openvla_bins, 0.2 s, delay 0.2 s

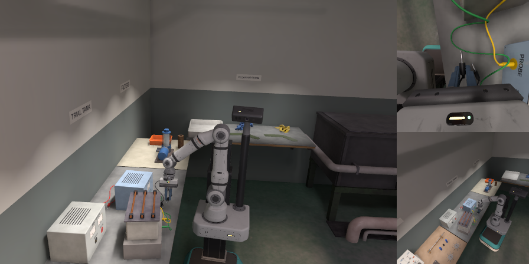R -188 410 1836, -6 100 6, -100 -6 4, 13. Base. Camera 1048, 4 -95 -31

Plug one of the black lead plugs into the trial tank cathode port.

136 130 94 126 173 143 0 128 128 128
